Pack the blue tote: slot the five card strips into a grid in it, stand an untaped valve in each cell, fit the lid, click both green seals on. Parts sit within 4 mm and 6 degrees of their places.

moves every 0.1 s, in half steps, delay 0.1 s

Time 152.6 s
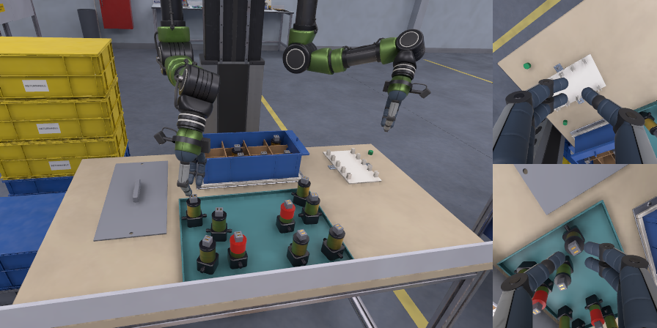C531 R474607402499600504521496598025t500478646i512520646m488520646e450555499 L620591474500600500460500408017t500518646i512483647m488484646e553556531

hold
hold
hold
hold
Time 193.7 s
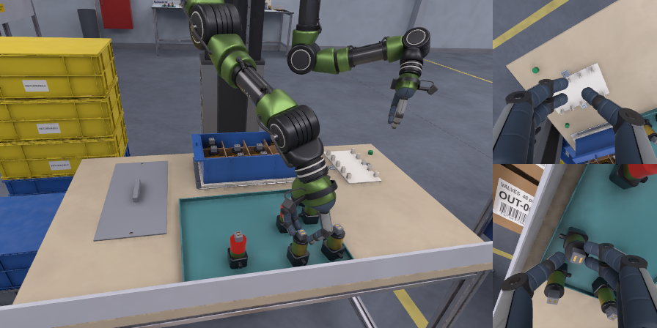C531 R538615373498600504428496569024t500479645i512520647m488521647e484524451 L625591477500600500464500407017t500518646i512483647m488484646e556556530

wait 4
R495496503
hold
hold
hold
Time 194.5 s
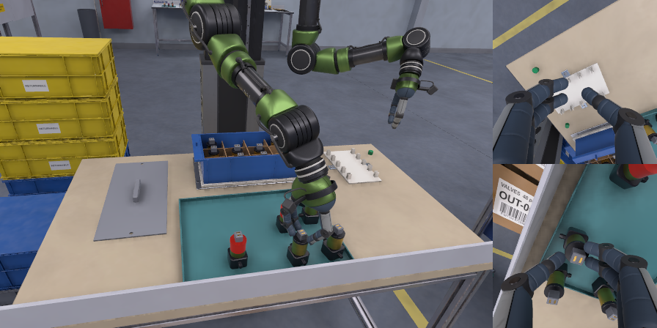C531 R538615373498600504428496569024t500479645i512520647m488521647e483524451 L625591477500600500464500407017t500518646i512483647m488484646e556556530

hold
Rt500505500i500494500m500494500
hold
Rm500494500
Rt500505500i500494499m500494499
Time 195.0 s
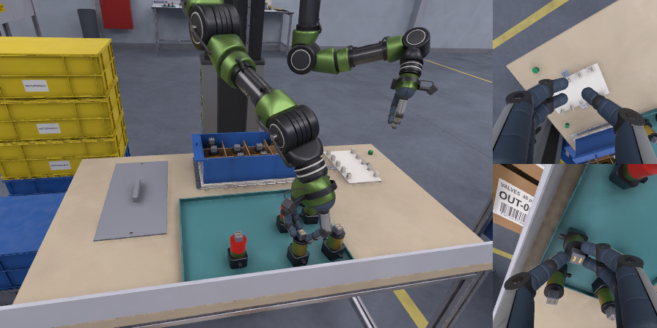C531 R538615373498600504428496569016t500483645i512516647m488516647e483525451 L625591477500600500464500407017t500518646i512483647m488484646e556556530

Rt500505500i500494499m500497499
Rt500499500i500495500m500499499
Ri500496500
Rt500499499i500496500
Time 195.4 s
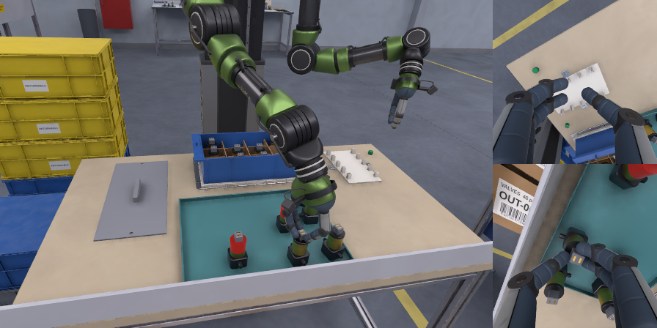C531 R538615373498600504428496569012t500483646i512510647m488515647e483525451 L625591477500600500464500407017t500518646i512483647m488484646e556556530

Ri500495500m500499500
Ri500495500
Rt500505499i500497499m500496499
Rt500508497i500496497m500494497
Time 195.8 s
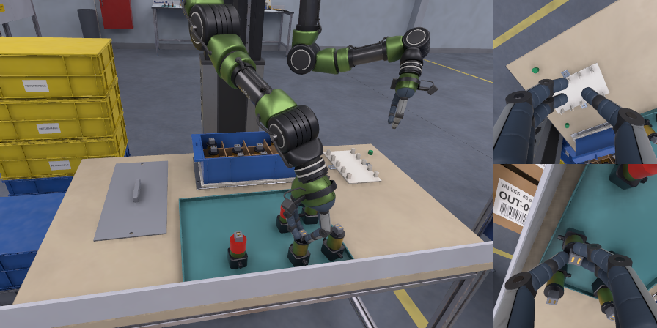C531 R538615373498600504428496569009t500484645i512506647m488515647e483525451 L625591477500600500464500407017t500518646i512483647m488484646e556556530

R497484503t500508497m500493497
R497458503t500509496i500496497m500492497
R497420505t500509497i500496498m500490497
R494380515500496500500
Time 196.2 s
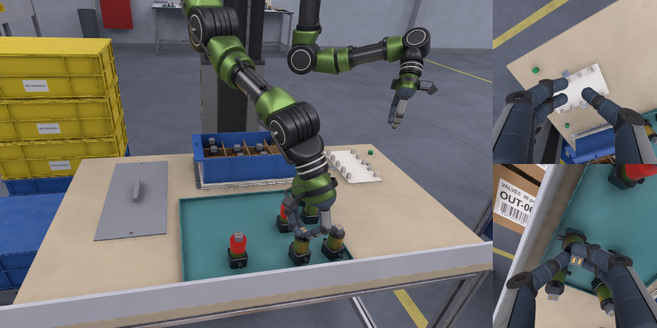C531 R538610373498600504428496569006t500486644i512504645m488515646e482528454 L626591477500600500464500407017t500518646i512483647m488484646e556556530

R483366539500486500500t500509497m500489496
R471378579499472502500t500511496i500495498m500487495
R456410619501460502500t500512494i500494497m500486494
R446446647501450502500t500513494i500493497m500485493
